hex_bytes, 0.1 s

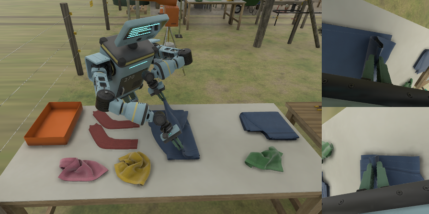R 119 853 798, 57 76 -30, -82 51 -26, 9. L 27 794 1206, 51 86 3, 86 -51 5, 8. Base. Camera 931, 1 58 81, 100 -1 0

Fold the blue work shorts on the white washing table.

7E88338198757E780BF1180274C84179C7FF7FFF51800800800
